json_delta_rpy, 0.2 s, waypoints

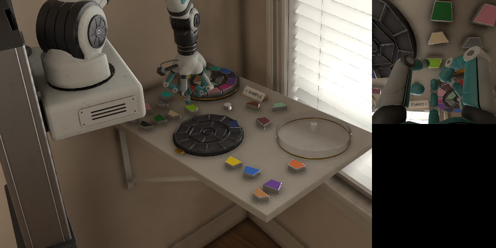R 438 373 57, 0 0 -100, 65 76 -1, 41, tips 0 -29 147, 26 -9 108, 17 23 147, -17 23 147, -25 -9 108. Base. Camera -103 -1139 956, 27 80 -53, 93 -37 -8

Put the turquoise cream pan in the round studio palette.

{"arm": {"position": {"x": -21.0, "y": 54.0, "z": -0.2}, "rotation": {"roll": 0.1, "pitch": -0.2, "yaw": 17.7}, "index": {"index_x": 0.3, "index_y": -0.2, "index_z": 0.7}, "middle": {"middle_x": 0.3, "middle_y": 0.4, "middle_z": -0.7}, "ring": {"ring_x": -0.2, "ring_y": -0.2, "ring_z": 0.3}, "little": {"little_x": -0.2, "little_y": 0.3, "little_z": 0.7}}, "base": {"forward": 0.2, "left": 0.1, "turn_left": 0.0}}
